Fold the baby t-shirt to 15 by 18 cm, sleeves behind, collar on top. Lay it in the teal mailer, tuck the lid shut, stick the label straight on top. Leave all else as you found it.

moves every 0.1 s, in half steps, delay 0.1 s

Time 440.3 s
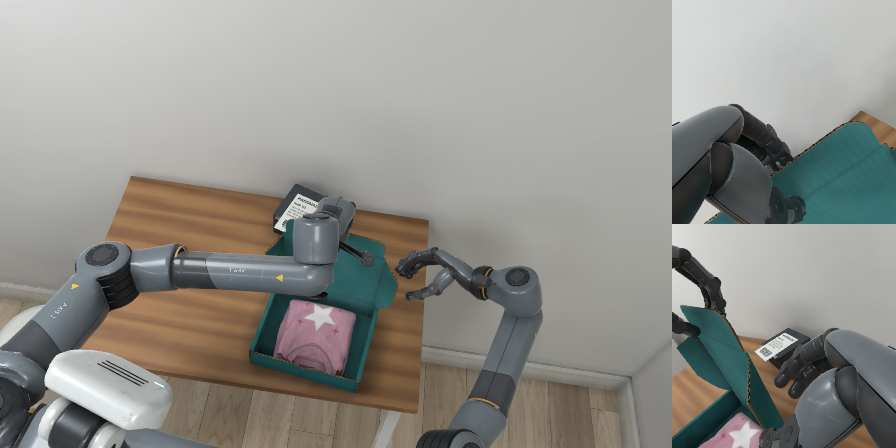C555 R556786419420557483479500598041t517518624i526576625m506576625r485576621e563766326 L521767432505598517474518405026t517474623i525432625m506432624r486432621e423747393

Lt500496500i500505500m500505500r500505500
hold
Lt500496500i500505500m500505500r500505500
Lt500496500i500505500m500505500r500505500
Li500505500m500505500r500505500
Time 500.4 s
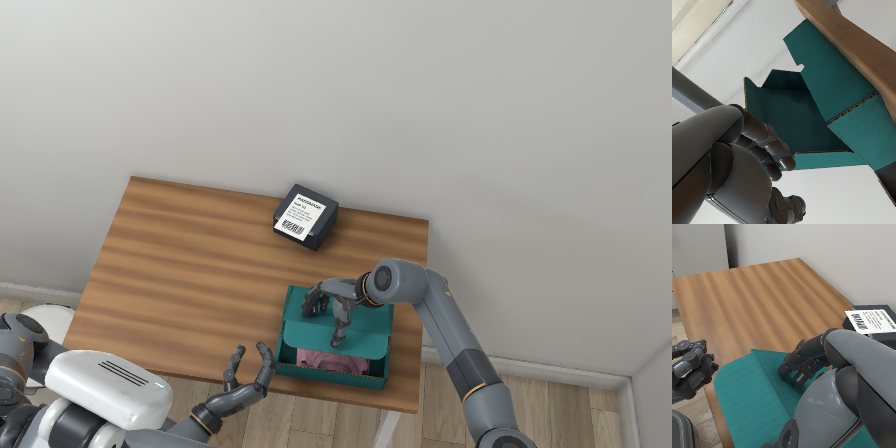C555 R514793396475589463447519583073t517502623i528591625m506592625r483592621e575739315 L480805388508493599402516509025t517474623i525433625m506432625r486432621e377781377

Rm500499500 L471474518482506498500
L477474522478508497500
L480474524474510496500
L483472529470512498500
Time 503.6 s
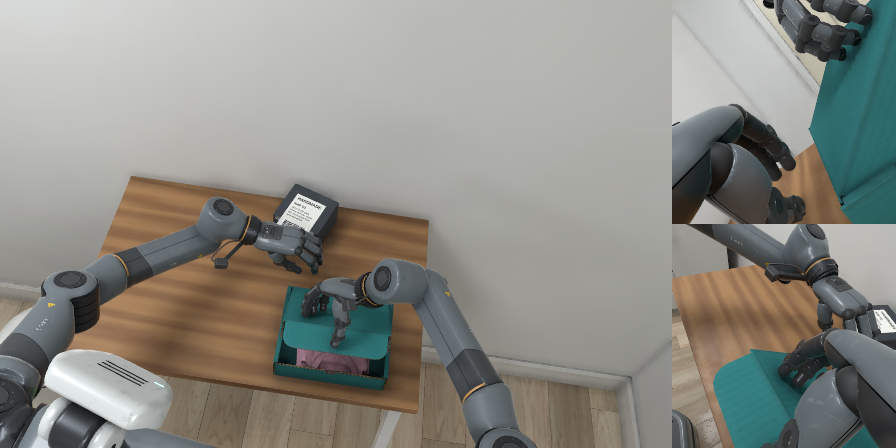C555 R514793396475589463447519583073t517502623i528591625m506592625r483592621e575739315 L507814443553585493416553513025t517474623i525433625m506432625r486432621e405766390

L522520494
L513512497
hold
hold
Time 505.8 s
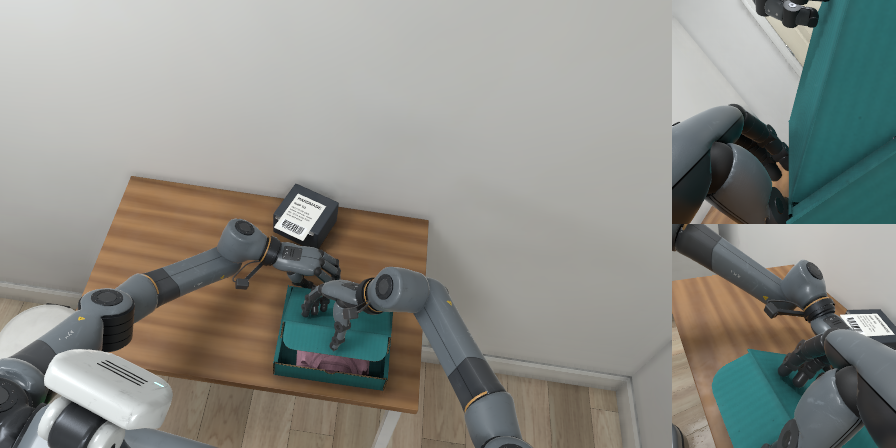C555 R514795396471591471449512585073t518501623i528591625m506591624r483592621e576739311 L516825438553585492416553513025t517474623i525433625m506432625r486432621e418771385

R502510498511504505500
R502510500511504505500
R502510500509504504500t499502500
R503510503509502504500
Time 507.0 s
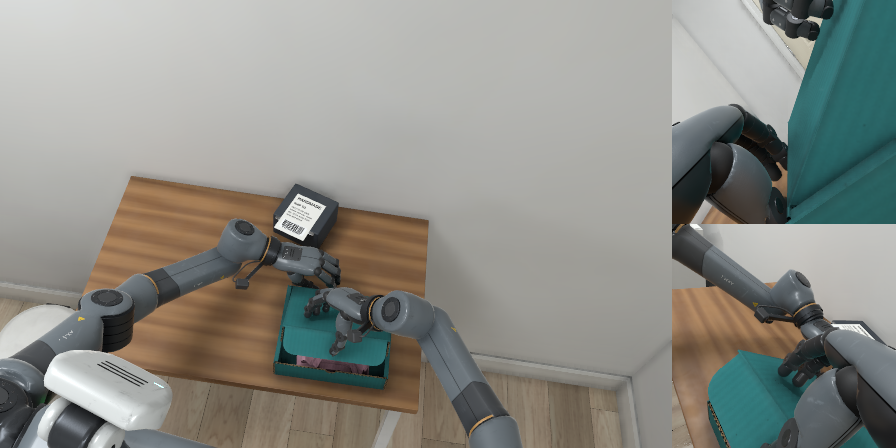C555 R515798397466592483453499588074t517501623i528591625m506592625r483592621e576740304 L516825438553585492416553513025t517474623i525433625m506432625r486432621e418771385

R502512502506498499500
R502514502508498500500
R502514502508500500500
R502512502508500500500t497505500
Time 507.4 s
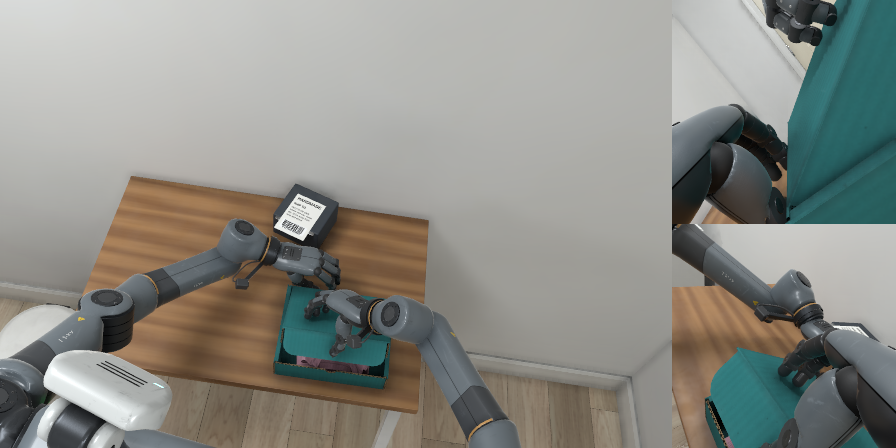C555 R515800397466593487453495588073t517502623i528591625m506592625r483592621e576741304 L516825438553585492416553513025t517474623i525433625m506432625r486432621e418771385

R502512502508500502500 Li500499500
R502512502508500502500
R501512504508500500500
R501514504508500500500
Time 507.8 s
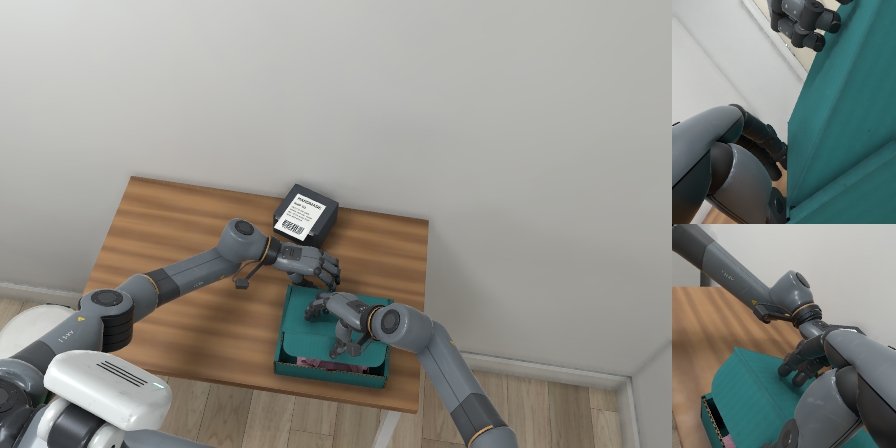C555 R515803397466594492453490588073t517502623i528591625m506592625r483592621e576742301 L516825438553585492416553513026t517474623i525433625m506432625r486432621e418771385

R501512506508498500500
R501512506506498499500t496505501
R501512506506500499500t496506501
hold
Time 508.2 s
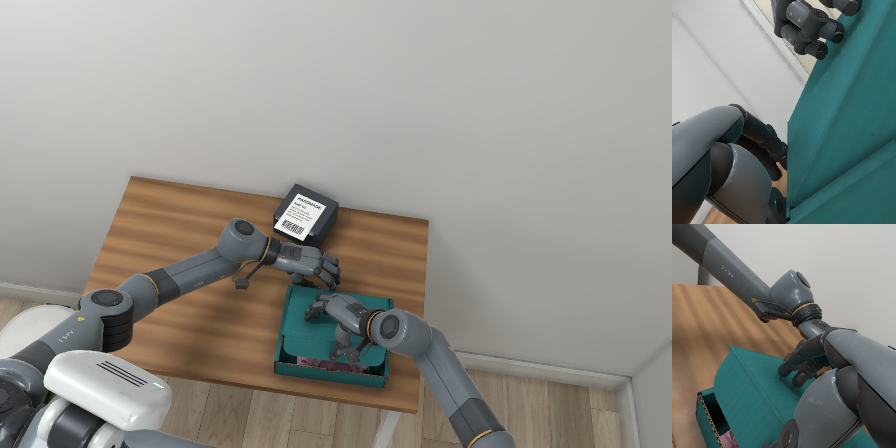C555 R515805398467594496453487587074t517501624i528591625m506592625r483592621e576744301 L516825438553585492416553513026t517474623i525433625m506432625r486432621e418771385

hold
hold
R502506502504496499500
R502510502507494497500t497507500
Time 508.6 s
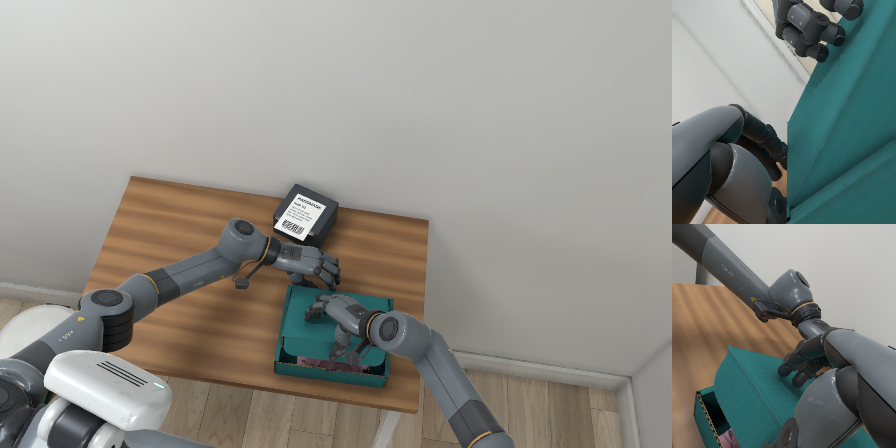C555 R515805398467594497453486587074t517501624i528591625m506592625r483592621e576744301 L516825438553585492416553513026t517474623i525433625m506432625r486432621e418771385

R502510502507496497500
R502510502509498498500t496507500
R502512502509500498500
R500512500509500498500t496506500
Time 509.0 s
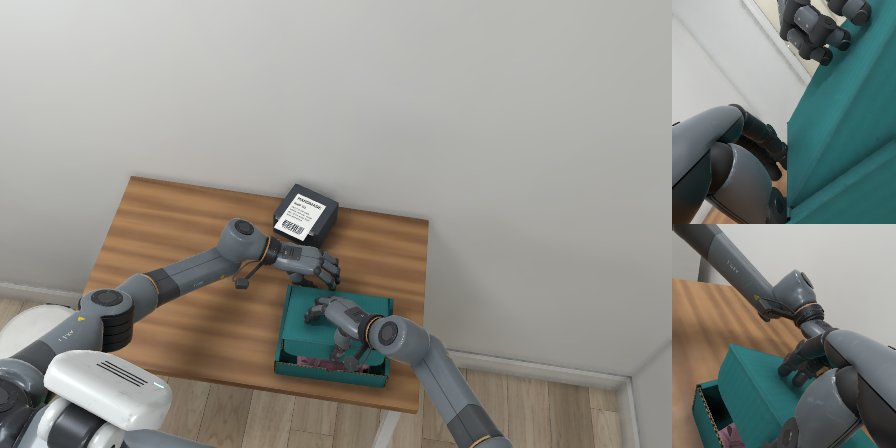C555 R515807397469595501451483585072t517502624i528591625m506592625r483592621e576745300 L516825438553585492416553513026t517474623i525433625m506432625r486432621e418771385

R500512500510500500500
R502510500510500500500
hold
R502504502
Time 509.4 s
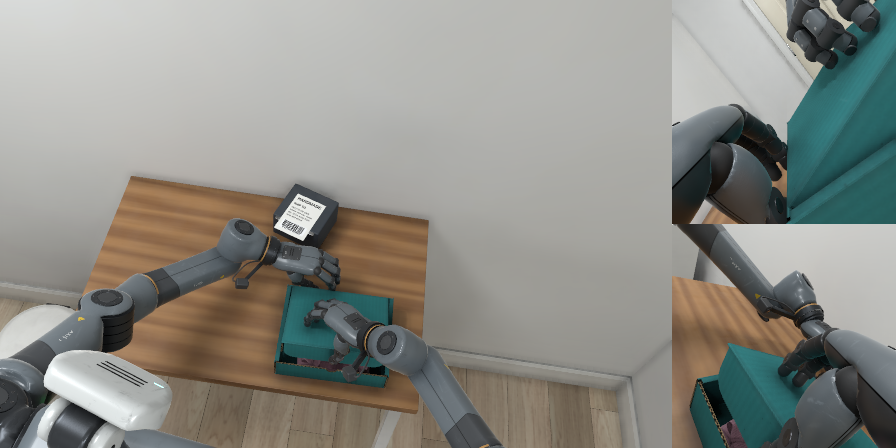C555 R515809397469595506451478585072t517503624i528591625m506592625r483592621e576746297 L516825438553585492416553512025t517474623i525433624m506432625r486432621e418771385

Rt497505500 Li500499501
R501502504
Rt497504500
R502506502506498499500
R500510500511498498500 Li500499500
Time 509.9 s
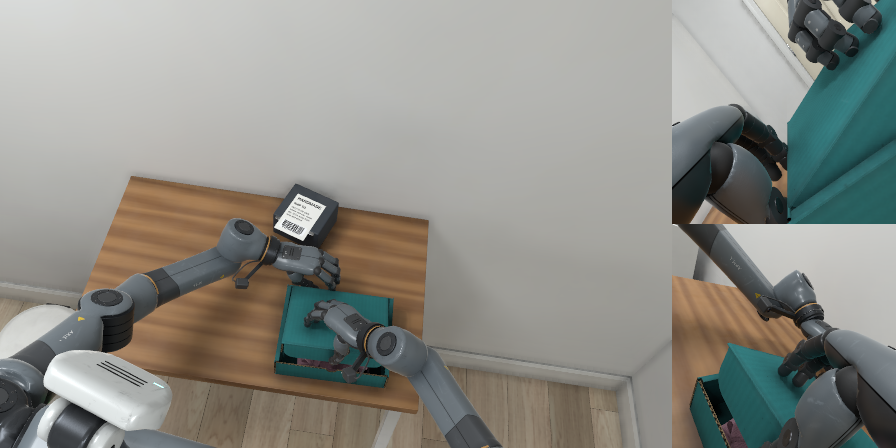C555 R515810397469595507451478584072t517503624i528591625m506592625r483592621e576747296 L516824438553585492416553512026t517474623i525433625m506432625r486432621e418771385

R500512498511500498500 L501502496
R500512498510500500500
R500512498510500500500t497504500
R500512498511498498500
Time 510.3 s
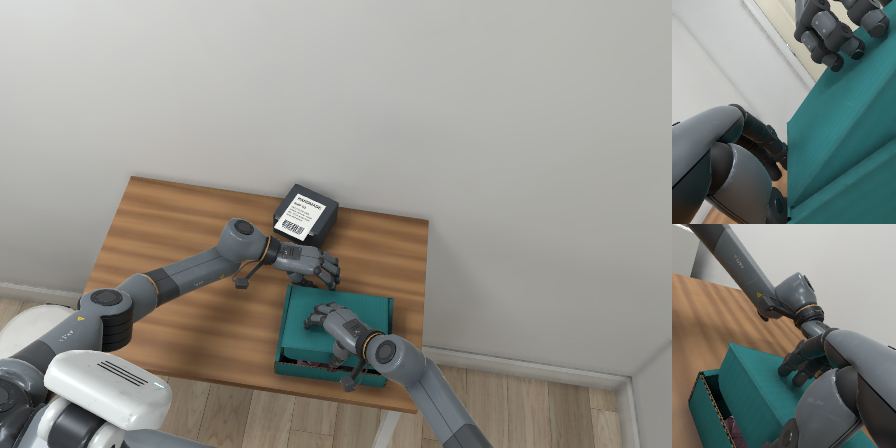C555 R515812396470594514451472583072t516503624i528591625m506592625r483592621e576749293 L516824438553585492416553512026t517474623i525432625m506432625r486432621e418771385

R500512500509498498500 Li500500499
R500510500508500500500t497503500
hold
Rt498503500
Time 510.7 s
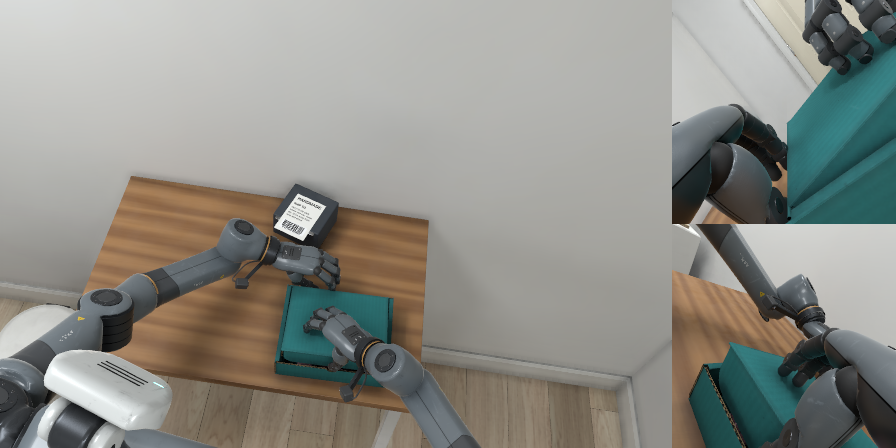C555 R515814395471594519450468581072t516503624i528591625m506592625r483592621e575752291 L516825438553585492416553512025t517474623i525433624m506432625r486432621e418771385

hold
Rt498503500
hold
R501500496500498500500 Li500499501
R500498492498498498500
R499496487495498495500
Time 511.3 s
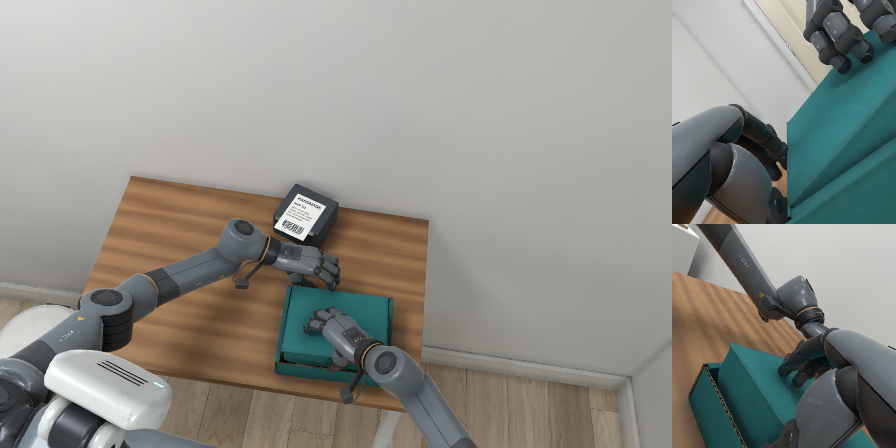C555 R515814394471594519450469581072t516503623i528591625m506592625r483592621e575751290 L516825438553585492416553512026t517474623i525432625m506432625r486432621e418771385

R499492485492498492500
R501492484492498492500t499502500
R504496480493498494500t501499500
R507500479495498495500t502498500
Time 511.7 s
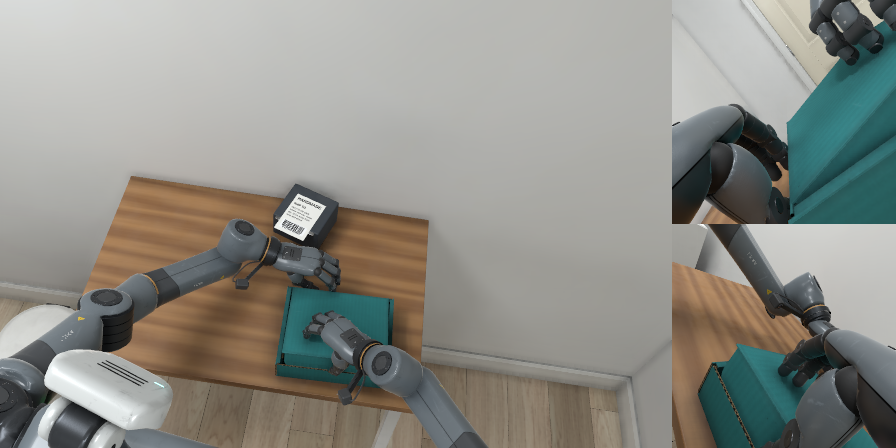C555 R516813392476596514448475582070t515505623i528591625m506592625r483592621e576745291 L516825438553585492416553513026t517474623i525432625m506432625r486432621e418771385

R508502481497498493500t502497500m500498500
R510508484499498494500
R509512486501498494500 Li500501500
R508512490m500497500
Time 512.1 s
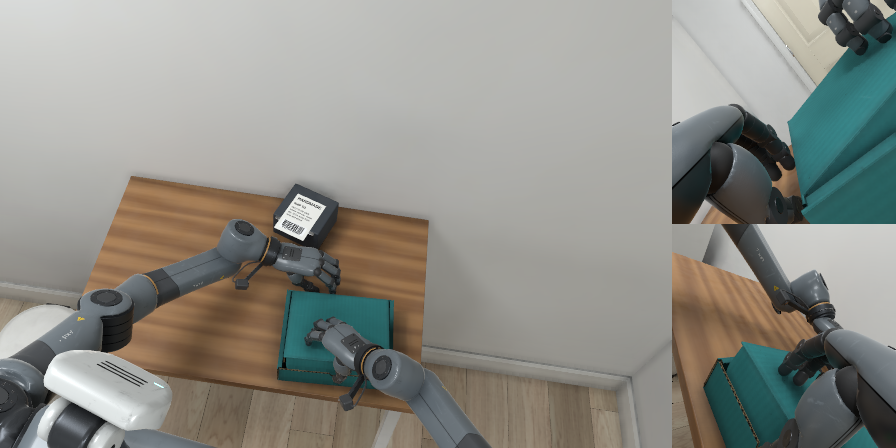C555 R517813387480597513446478581074t517502623i528592624m506593625r483592621e576740289 L516825437553585492416553513026t517474623i525432625m506432625r486432621e418771385

R508514492503500497500m500496500
hold
Rm500496500
R502502498m500496500
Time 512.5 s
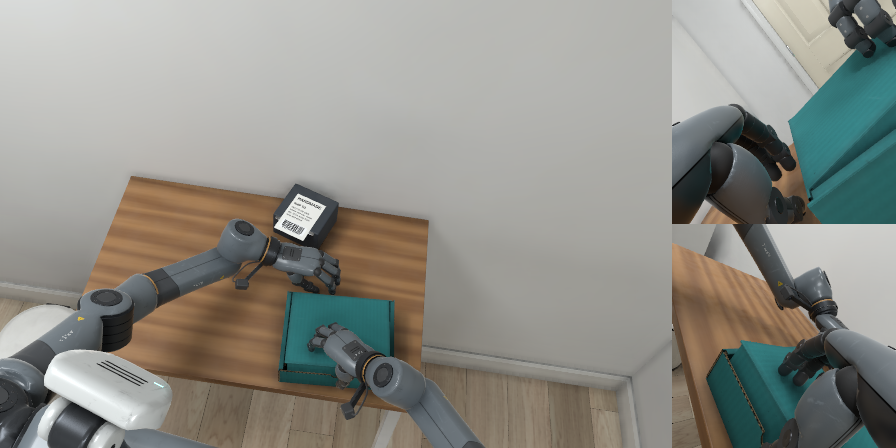C555 R518815386482597515445478581074t517502623i528592624m506593624r483592621e576741288 L516825437553585492416553513025t517474623i525433625m506432625r486432621e418771385

hold
Rm500496500
hold
R500508498m500495500
R500512498
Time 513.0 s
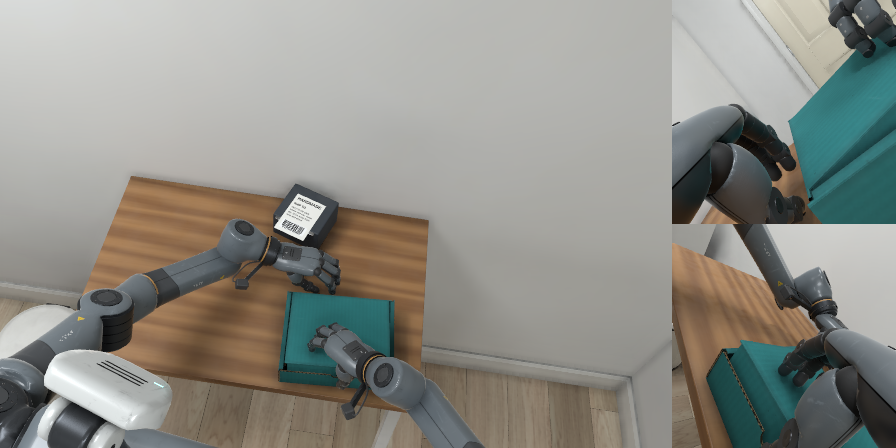C555 R519815386482597515445478581073t517502623i528592625m506592624r483592621e576741288 L516825438553585492416553513025t517474623i525433625m506432625r486432621e418771385

R502514498
R502512498
R500512498
R500512498
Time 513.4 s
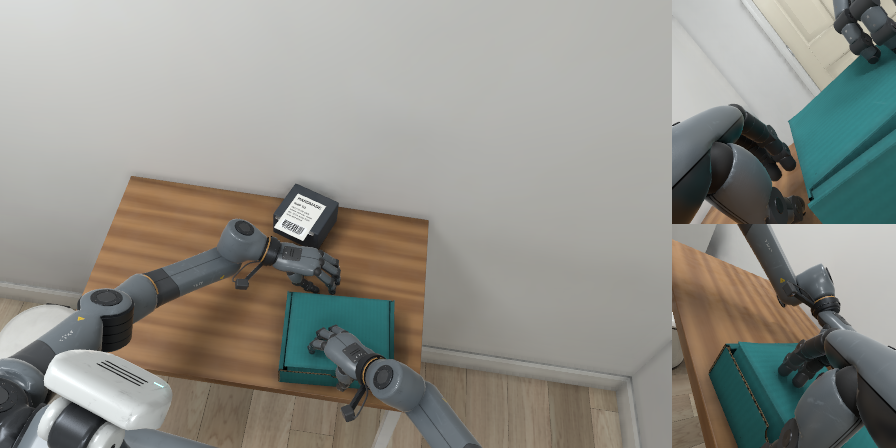C555 R519817386482597515445478581072t517502623i528591625m506591624r483592621e576743288 L516825437553585492416553513025t517474623i525433625m506432625r486432621e418771385

R500512498
R500510498
R500508498
R500506498m500498501
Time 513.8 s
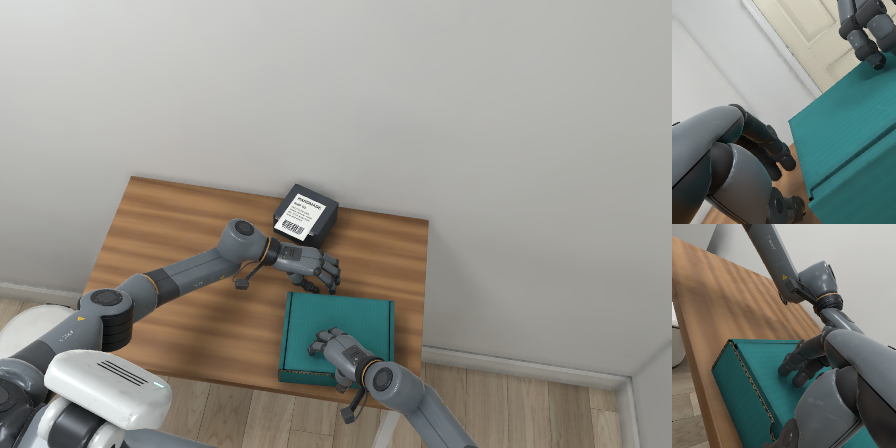C555 R519819386482597515445478581072t517502623i528591625m506591624r483592621e576744288 L516825438553585492416553513025t517474623i525433625m506432625r486432621e418771385

R500506498
hold
hold
R500502500m500498500
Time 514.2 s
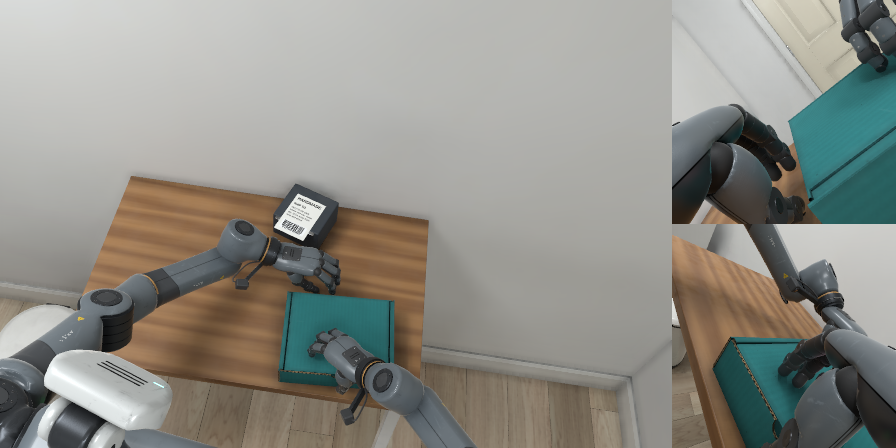C555 R519820385482597515445478581072t517502623i528591625m506591625r483592621e576744288 L516825437553585492416553513025t517474623i525433625m506432625r486432621e418771385

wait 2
R500494498m500499500 L496490501502500500500
R501484496 L491480504502502500500
R498478498m500501500 L487476503502502502500
R498480498 L485476501502502502500
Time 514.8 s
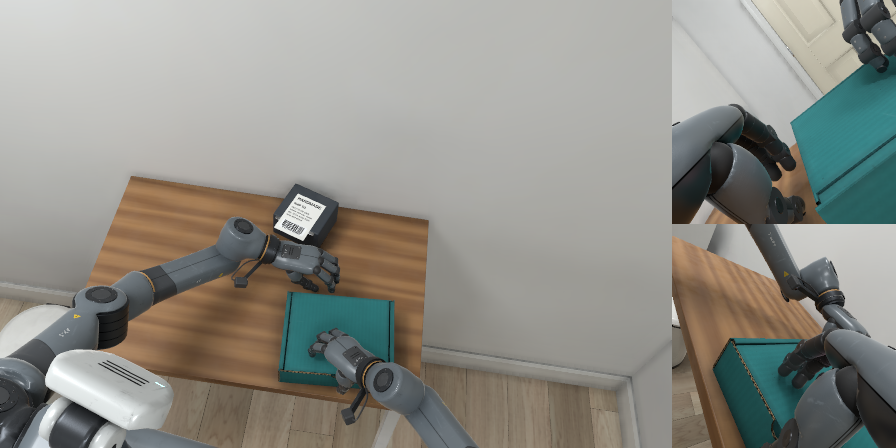C555 R519818385482597514445478581072t517502623i528591625m506590625r483592621e576741287 L515822438552585492416553514025t517474623i525433625m506432625r486432621e414770387

R500480498 L485476501502504500500
R502480498m500501500 L487476503502504500500
R502482498 L487478503502502500500
R502482498 L485478503502502502500
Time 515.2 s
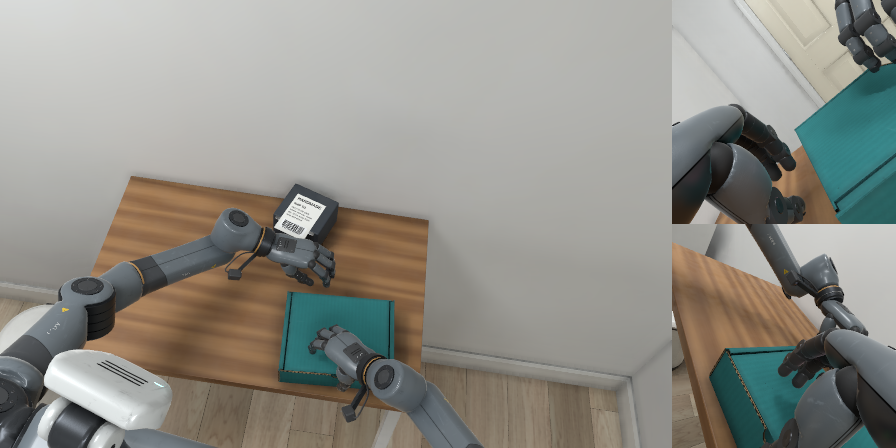C555 R519813385482597514445478581073t517502623i528591625m506591625r483592621e576738286 L512817439551586493416551517025t517474623i525433625m506432625r486432621e408767389

R502482500498496498500 L485478501507506506500
R503482503498492498500 L485478501510512508500
R509482504498490498500 L484478501514514509500
R512482503498490498500 L483476502516514512500
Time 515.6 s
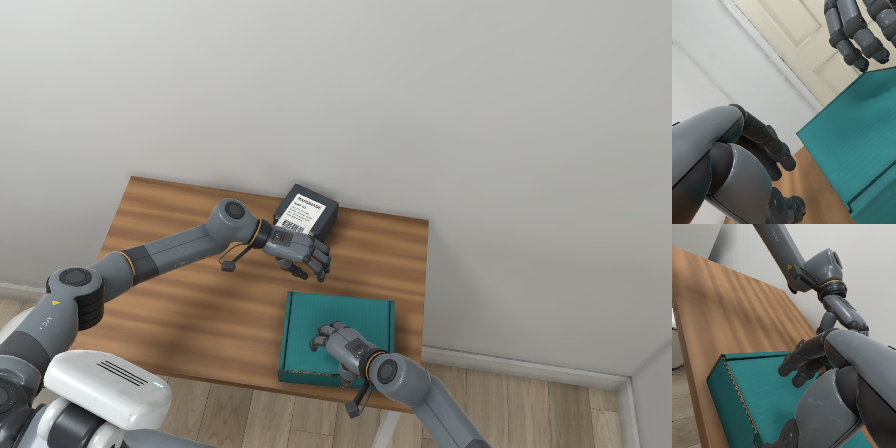C555 R520809385483598513442479579073t517502623i528591625m506591625r483592621e576736287 L509812439547588495415546525025t517474623i525433625m506432625r486432621e405762392

R513480505499490496500 L482476500516514512500
R515480507499490496500 L482474500516514512500
R514480509499490496500 L482476500514514511500
R515484507498490498500 L484480501514514511500
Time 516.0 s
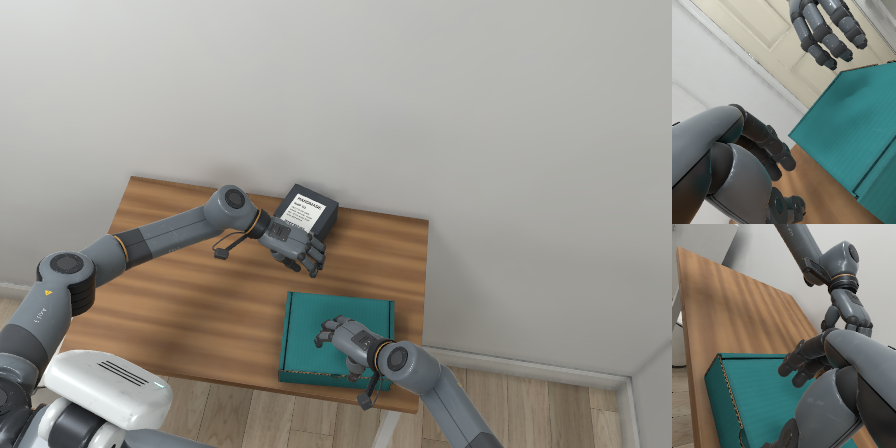C555 R523805386485598511435482574073t517502623i528591625m506591625r483592621e576735288 L504807440539592503415535539025t517474623i525433625m506432625r486432621e402755395

R511490505 L489488502
hold
L498500500500502500500
hold
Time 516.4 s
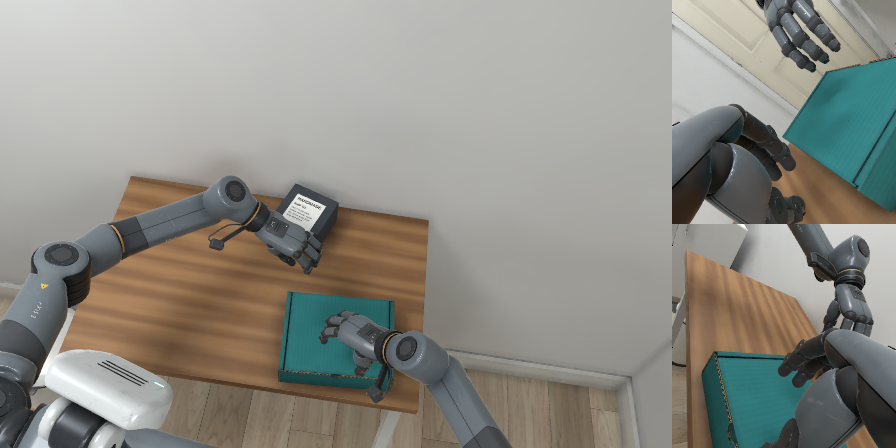C555 R525803387485598510433483572073t517502623i528591625m506591625r483592621e576735288 L502805440535593505415529545025t517474623i525433625m506432625r486432621e402753396

hold
R507494504498496498500t500503500i500496500m500497500r500498500 L494492499507506506500
R514488509499490496500t500509500i499491500m500492500r501492500 L486484499514512509500
R518486510499490496500t500512500i499487500m500488500r501489500 L482482500516514512500
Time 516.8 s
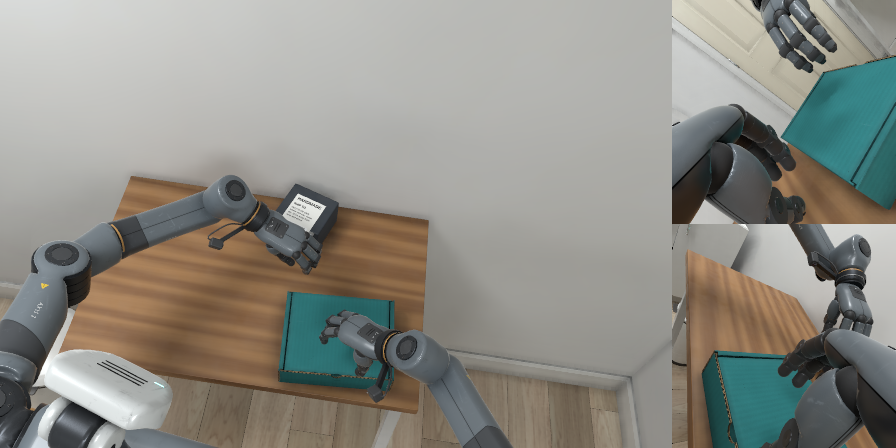C555 R526802388486599509431484570070t517503623i527589625m506590625r483591621e577735289 L501804440533594508417525549025t517474623i525433625m506432625r486432621e401750397

R518488510497490497500t500512500i499488500m500488500r501489500 L481486502516514512500
R514490511498490498500t500511500i499488500m500488500r501488500 L484488501518514512500
R514494511500492498500t500510500i499488500m500487500r501488500 L484492501520514512500
R518494512498494498500t500509500i499488500m500487500r501488500 L486492499522516511500
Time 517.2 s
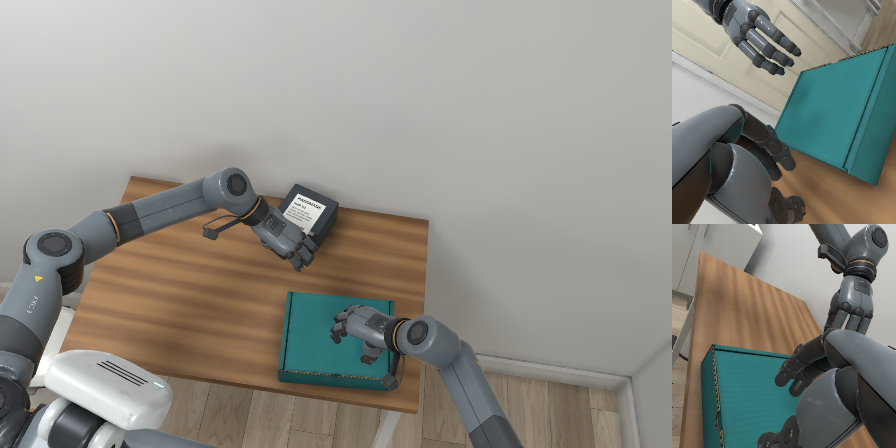C555 R530800390487599507425486565040t517517624i526574625m506575625r485576621e577737291 L497801441526595518421510560025t517474623i525433625m506432625r486432621e399744398

R517494514498494498500t500509500i499488500m500487500r501487500 L484492501522518511500
R517494518500494498500t500510500i499490500m500494499r501488500 L483492502522516513500
R518494520500494498500t500510500i499495500m500494499r501494499 L485492503524516513500
R520494521500494498500t500501499m500498499r500495499 L485494503524516513500
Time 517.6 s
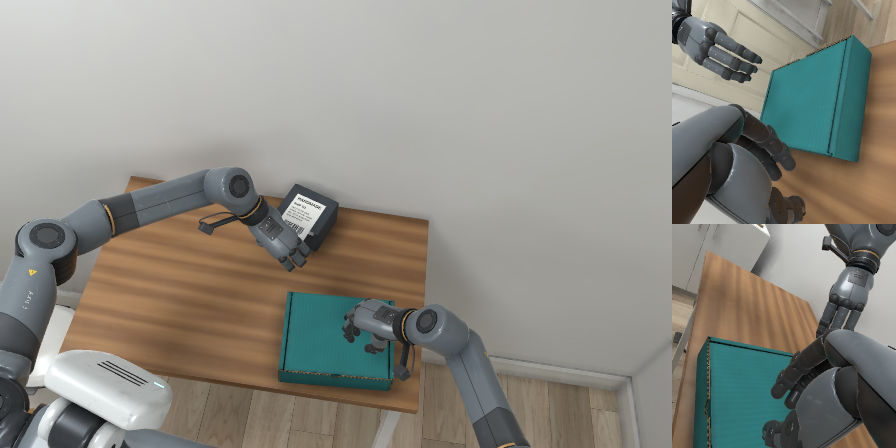C555 R534799393489599506422487561016t517529624i525560625m506561625r486561621e577739295 L493799441520593532429492570025t517474623i525433625m506432625r486432621e398738399

R520494521500494498500t501509497i499493498m500494499 L485496501522516513500
R518496520500492498500t500503500i500499500m500498500 L487496501522516513500
R520496523498492498500t500502501 L487496501522516511500
R520496523498494498500t500500502 L489498502522516511500
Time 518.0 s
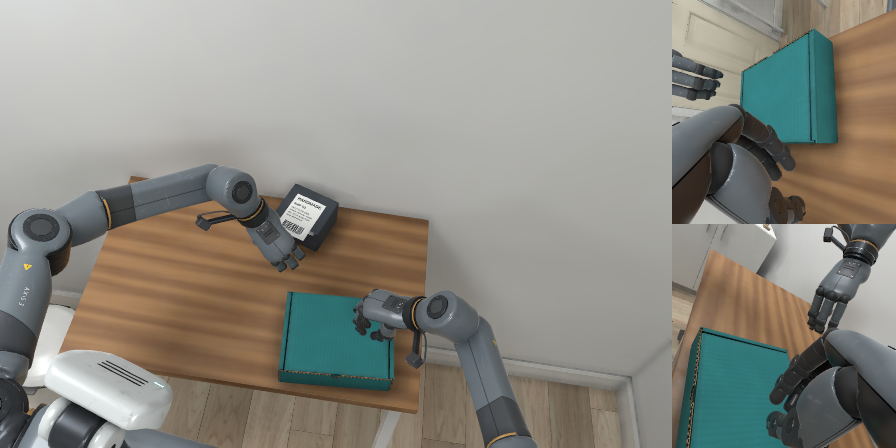C555 R538798397489599505419488557004t517535622i524555624m506557624r486558621e577742299 L491798442517588544438475575025t517474623i525433625m506432625r486432621e397733399

R518494522500494498500t500503499i500498499m500499500 L489498502522516513500
R518496520500494498500t501512496i499493497m500497499 L491498502524516513500
R518498520501494496500t500501500i500501500m500500501 L494502501524516511500
R516496520501494496500i500503501 L496504501525516509500
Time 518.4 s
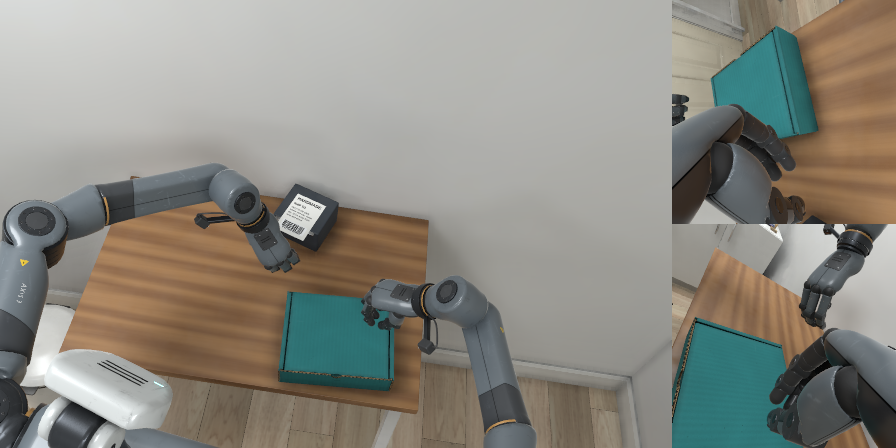C555 R542797402490599504416490553001t517538622i524555623m506556624r486558621e576744304 L488798443515581557451456575025t517474623i525433625m506432625r486432621e397728399

R514496519500494498500m500502501 L493504503525514509500
R513498517498494498500 L495504503525514509500
R509498514498494498500 L496508501525514509500
R510498512500492498500 L496508501525516507500
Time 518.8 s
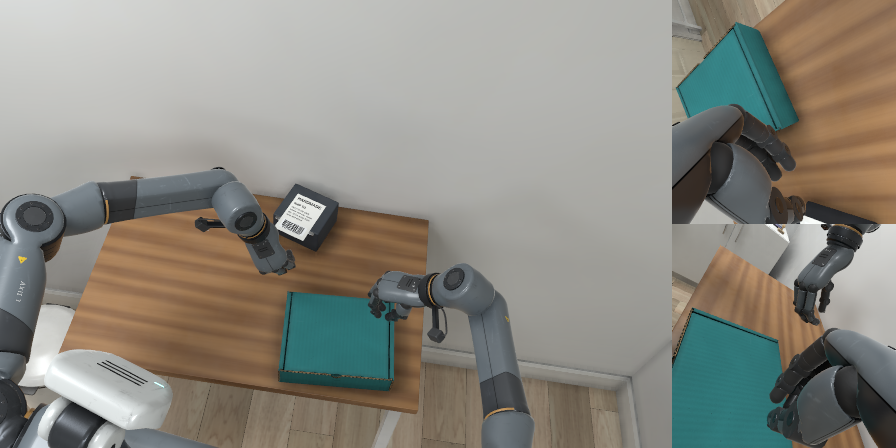C555 R545797406492600504413491549005t517536623i524558624m506557625r486558621e575746310 L487798444517570570463439570025t517474623i525433625m506432625r486432621e397724398

R508498510500492498500 L495510503525516509500
R505498507500494498500 L495510503525514509500
R501500504500494498500 L495510503525514507500
R502500502 L497510503525514509500
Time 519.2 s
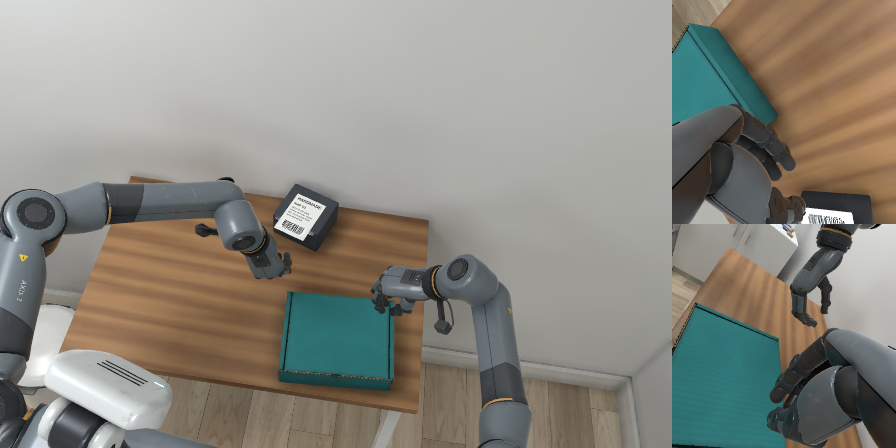C555 R547796409493600503411492544005t517536624i524558624m506558625r486558621e574747314 L487800446522556580475424560025t517474623i525433625m506432625r486432621e398720398

L497512503525514509500
L499512504525514507500
L497512503523512507500
L499510506519510506500
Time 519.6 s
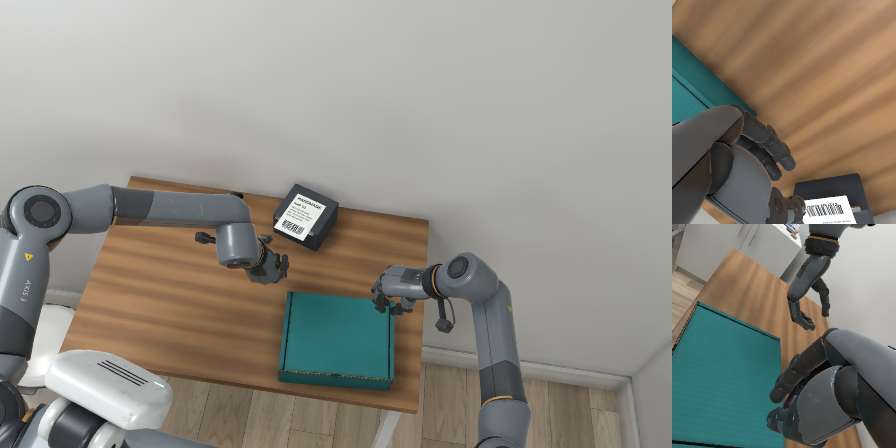C555 R548796409494600503410493542005t517536624i524558624m506558625r486558621e574747314 L486802447529540587487411544025t517474623i525433625m506432625r486432621e402716397

L499510504515508505500
L499510504513508505500
L501510506514508503500
L501512506514508503500
